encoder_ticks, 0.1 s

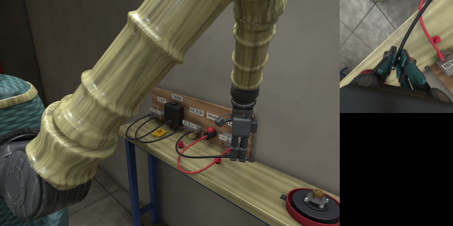R joints 162 35 -5 119 -45 -46 89, 592 -441 130, 0 0 -100, 95 31 0, 12. Torso joints 535. Camera -135 -634 565, 79 50 -36, 53 -85 -2
3890,2445,1987,3401,1534,1522,3059,12,535

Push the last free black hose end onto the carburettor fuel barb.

3873,2448,2047,3381,1531,1485,2993,0,534
